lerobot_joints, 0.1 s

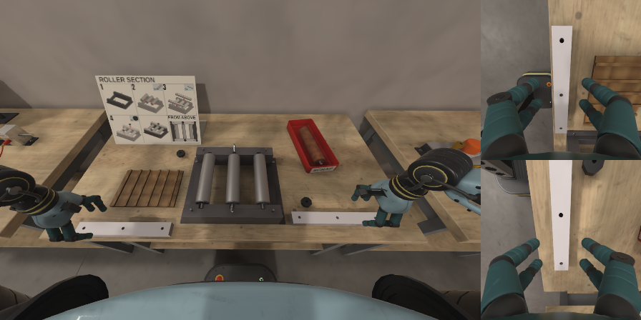R joints 89 105 -101 134 -98 81 -150, 300 -384 106, 0 0 -100, 100 -1 0, 60, tips 18 -38 131, 19 38 131, -19 38 131, -19 -38 131. L joints 74 117 -90 132 -94 75 16, 266 440 106, 0 0 -100, 100 -1 0, 59, tips 19 38 131, 19 -38 131, -19 -37 131, -19 38 131. Torso joints 712. Base. Head 0 53. Camera 125 0 585, 61 0 -79, 0 -100 0
{"right_j1.pos": 88.9, "right_j2.pos": 105.3, "right_j3.pos": -100.7, "right_j4.pos": 134.4, "right_j5.pos": -98.1, "right_j6.pos": 81.4, "right_j7.pos": -149.8, "right_grip.pos": 54, "right_thumb_x.pos": 18.1, "right_thumb_y.pos": -38.4, "right_thumb_z.pos": 131.2, "right_index_x.pos": 18.6, "right_index_y.pos": 37.8, "right_index_z.pos": 130.8, "right_middle_x.pos": -18.6, "right_middle_y.pos": 38.0, "right_middle_z.pos": 130.6, "right_ring_x.pos": -18.6, "right_ring_y.pos": -37.9, "right_ring_z.pos": 130.7, "left_j1.pos": 74.2, "left_j2.pos": 116.6, "left_j3.pos": -89.7, "left_j4.pos": 132.1, "left_j5.pos": -94.0, "left_j6.pos": 75.0, "left_j7.pos": 15.5, "left_grip.pos": 53, "left_thumb_x.pos": 19.1, "left_thumb_y.pos": 37.9, "left_thumb_z.pos": 131.2, "left_index_x.pos": 18.6, "left_index_y.pos": -37.6, "left_index_z.pos": 130.7, "left_middle_x.pos": -18.6, "left_middle_y.pos": -37.5, "left_middle_z.pos": 130.6, "left_ring_x.pos": -18.6, "left_ring_y.pos": 37.7, "left_ring_z.pos": 130.6, "t1.pos": 712.2, "forward.pos": 0.0, "left.pos": 0.0, "turn_left.pos": 0.0, "pan.pos": 0.0, "tilt.pos": 52.6}

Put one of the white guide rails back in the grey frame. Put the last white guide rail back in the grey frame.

{"right_j1.pos": 86.1, "right_j2.pos": 103.7, "right_j3.pos": -104.0, "right_j4.pos": 132.9, "right_j5.pos": -101.7, "right_j6.pos": 76.4, "right_j7.pos": -148.9, "right_grip.pos": 54, "right_thumb_x.pos": 18.1, "right_thumb_y.pos": -38.1, "right_thumb_z.pos": 130.7, "right_index_x.pos": 18.6, "right_index_y.pos": 37.8, "right_index_z.pos": 130.8, "right_middle_x.pos": -18.6, "right_middle_y.pos": 37.6, "right_middle_z.pos": 130.6, "right_ring_x.pos": -18.6, "right_ring_y.pos": -38.2, "right_ring_z.pos": 130.7, "left_j1.pos": 72.0, "left_j2.pos": 114.3, "left_j3.pos": -93.4, "left_j4.pos": 130.4, "left_j5.pos": -97.3, "left_j6.pos": 70.2, "left_j7.pos": 16.7, "left_grip.pos": 53, "left_thumb_x.pos": 19.0, "left_thumb_y.pos": 37.9, "left_thumb_z.pos": 131.2, "left_index_x.pos": 18.6, "left_index_y.pos": -38.0, "left_index_z.pos": 130.7, "left_middle_x.pos": -18.6, "left_middle_y.pos": -37.8, "left_middle_z.pos": 130.6, "left_ring_x.pos": -18.6, "left_ring_y.pos": 37.4, "left_ring_z.pos": 130.6, "t1.pos": 712.1, "forward.pos": 0.1, "left.pos": 0.0, "turn_left.pos": 0.0, "pan.pos": -0.1, "tilt.pos": 52.6}
